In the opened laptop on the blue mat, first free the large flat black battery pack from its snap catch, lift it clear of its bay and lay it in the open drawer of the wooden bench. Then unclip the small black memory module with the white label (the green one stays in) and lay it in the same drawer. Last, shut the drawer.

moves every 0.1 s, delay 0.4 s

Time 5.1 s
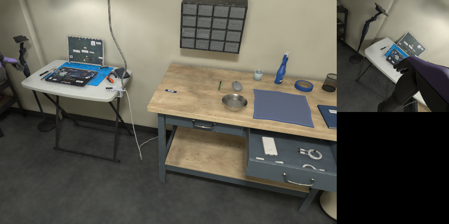C537 R256687599500600500525500597093t515490622i521603619m504605623r487605619l472601598e291641516

hold
Rm500499500
Ri498500500m500485501r500493502l500498501
Ri496500500m500461494r500464501l501481507
Ri495500500m501442477r501442485l504457503
Rm502449466r503439464l509440482
Rm502471471r504462462l509452467
Rm501490484r503484472
Rm501497493r501497490l502495487
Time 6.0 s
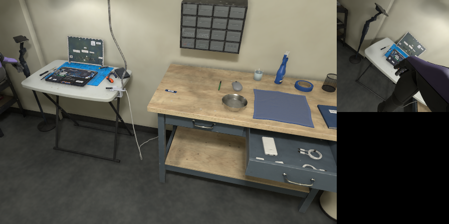C537 R256687599500600500525500597085t515490622i518603619m504577621r487583623l472590603e291641516

Rt500501500i500499500r500499494l502498494
R503499508501500499500t500509500i499492502
R507498520503501498500t500512500i499490503
R513497534505501498500t500511500i499490503
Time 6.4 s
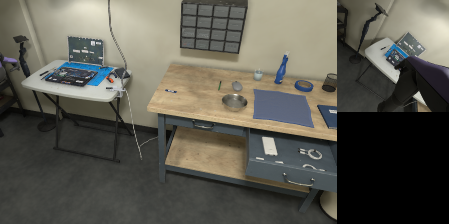C537 R256687599500600500525500597065t515490622i516603619m506537589r491532582l481534575e291641516

R518497542505501497500t500509496i500491498r500500499
R523496547506501496500t500504498i500493495
R524495549507501497500t500503498
R527496548507501497500t500502496
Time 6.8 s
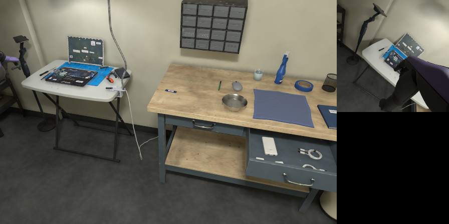C537 R258687605502600503526497596051t515500622i515595621m507536587r491532579l482532571e291641517

R529497547507501497500t500510500i500492501m500500499r500499498l501500499
R531496547506501498500t500500499i500501500m499500500r500500499l501500500
R534497545506501499500t499499498i500502499
R537497543506500499500i500504499m500500501
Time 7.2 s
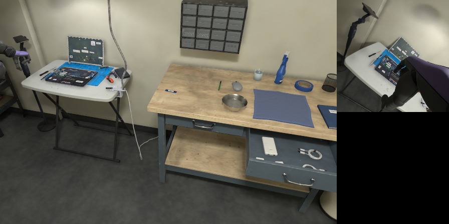C537 R268685624507599510527488596040t515506620i515587617m507536587r491532578l482532571e289640522

R539498541506500499500t500499498
R540498539506500500500
R540498536506499500500
R539499529505499501500
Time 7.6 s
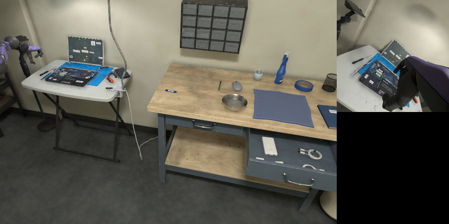C537 R281684644510598518528480594037t515509617i515586616m506536586r491532578l482532570e288639530

R534499523504499501500
R523499514
R510499506501500501500
hold
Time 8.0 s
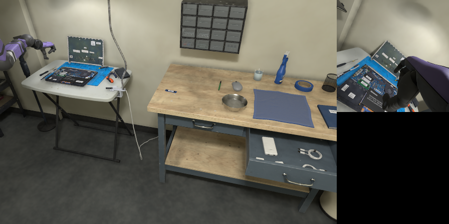C537 R297683660510596525527473592038t515508616i515587617m506536587r491532578l482532570e292637538

hold
R499501500
R499504500e500504500
R500509500e500509500
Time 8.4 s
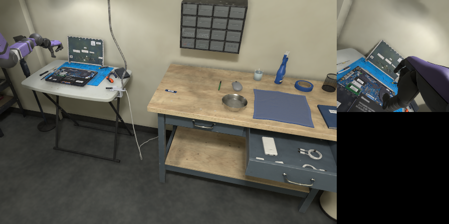C537 R305683665508596528527471592038t515508616i515587617m506536587r491532578l482532570e295635543

R500515500e500516499
R500521500e500520499
R500526500e500522500
R500526500e500522500
R500525500e500522500
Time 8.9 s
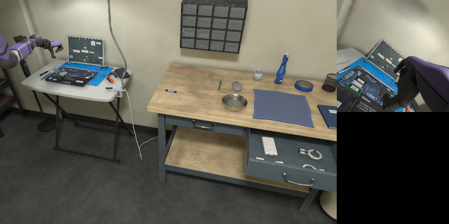C537 R305685665508596528527471592038t515508616i515587617m506536587r491532578l482532570e295637543

R500523500e500522499
R500522500e500522499
R501521500e500522499
R500522500e500522499
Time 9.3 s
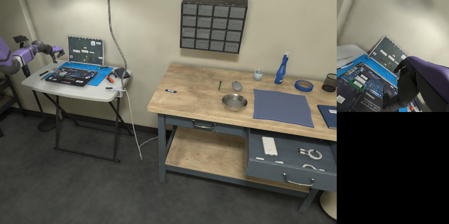C537 R305695665508596528527471592038t515508616i515587617m506536587r491532578l482532570e295646543

R500522500e500522499
R500522500e500522499
R500520500e500522499
R500521500e500522499
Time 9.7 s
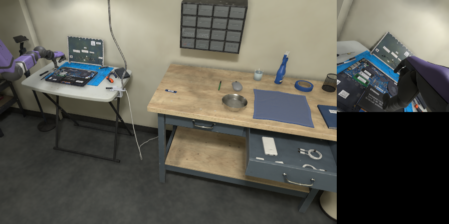C537 R305704665508596528527471592038t515508616i515587617m506536587r491532578l482532570e295655543

R500522500e500522500
R500522500e500522500
R500521500e500522500
R500520500e500522499
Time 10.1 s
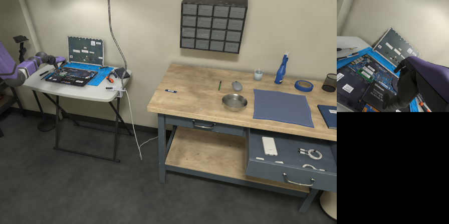C537 R305714665508596528527471592038t515508616i515587617m506536587r491532578l482532570e295664543

R500516500e500522499
R500510500e500516499
R500504500
hold
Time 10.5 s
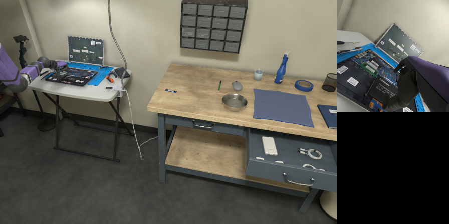C537 R305723665508596528527471592038t515508616i515587617m506536587r491532578l482532570e295673543

hold
hold
hold
R500501500
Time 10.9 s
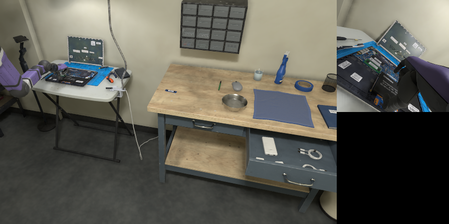C537 R305727665508596528527471592038t515508616i515587617m506536587r491532578l482532570e295680543

R499503501
R499505501
R499505501
R500506501
R499506501
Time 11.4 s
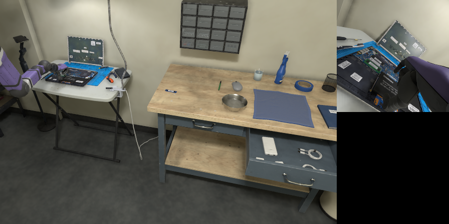C537 R305728665508596528527471592038t515508616i515587617m506536587r491532578l482532570e295680543

R499505501
R500506500
R500506500
R501505500501500499500
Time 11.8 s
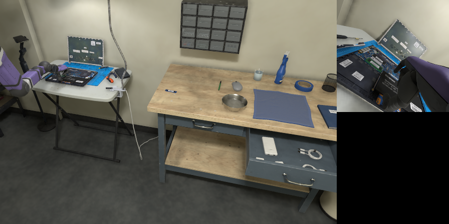C537 R305730665508596528527471592038t515508616i515587617m506536587r491532578l482532570e295680543

R500504500
R500506500
R500505500
R500500500
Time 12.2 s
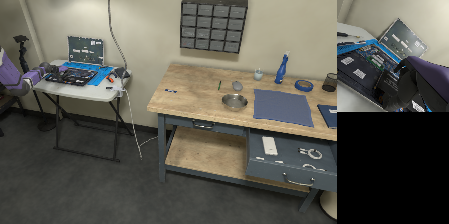C537 R305732665508596528527471592038t515508616i515587617m506536587r491532578l482532570e295679544

hold
hold
hold
hold
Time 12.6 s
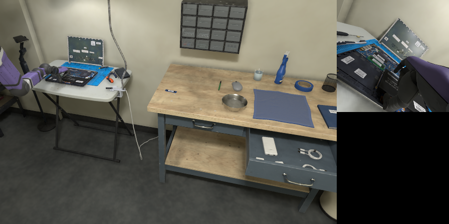C537 R305733666509595529527470592037t515509615i515587617m506536587r491532578l482532570e295679544

hold
R500501500
R500503500
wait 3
Rt501499501
R501502502t501498501
R501503503
R502503504
R502503503
R502503503t501499501
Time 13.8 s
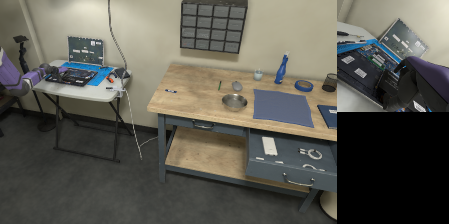C537 R305733666509595528527470592037t515509615i515587617m506536587r491532578l482532570e295679544

R501503504
R500500500500500500500
hold
Rt500501500
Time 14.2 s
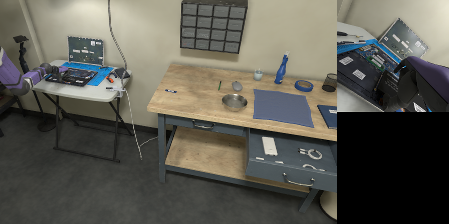C537 R305733667509595528527470592039t515508616i515587617m506536587r491532578l482532570e295679545

Rt500502500
hold
hold
R500501501507500498500
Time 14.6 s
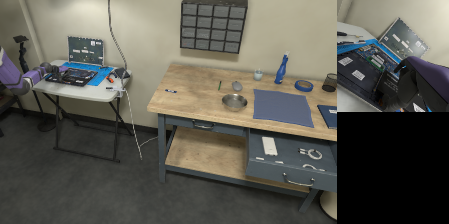C537 R305733667509596528527471592040t515507616i515587617m506536587r491532578l482532570e295679546

R500501501513500496500
R500500498515500496500
R501500499515500496500t500502500
R501501500510500497500
R501502502505500498500t500502500
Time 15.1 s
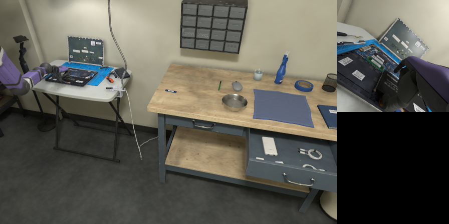C537 R305732667510594533526465590039t515507616i515587617m506536587r491532578l482532570e295680543

hold
hold
R501502504505500499500
R501503504509500498500
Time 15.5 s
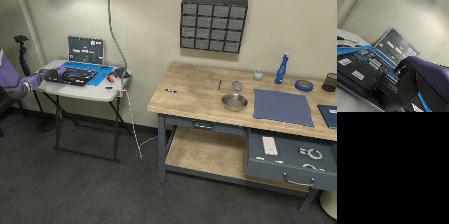C537 R305731666514588546524452584037t515509616i515587617m506536587r491532578l482532570e295681539

R502502503511500497500t501501500
R502502502511500497500t501501500
hold
R502505503505500498500t501503500
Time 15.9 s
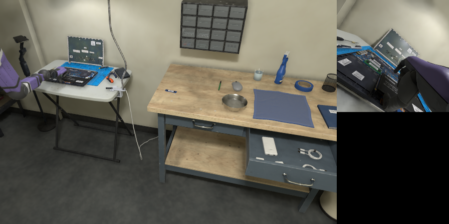C537 R305731666515586548524450583038t515508616i515587617m506536587r491532578l482532570e295681539

hold
hold
R502506503506500498500t502504499
R502505503510500498500t502505499
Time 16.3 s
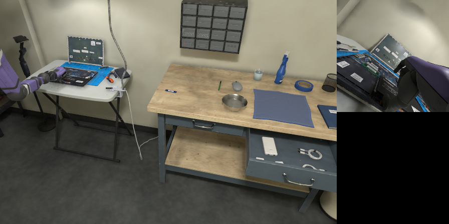C537 R305730666517581557522441578040t514506616i515587617m506536587r491532578l482532570e295682537

R502505502511501497500
R502505502511501497500t502505499
R502506503509500497500
Rt503506498
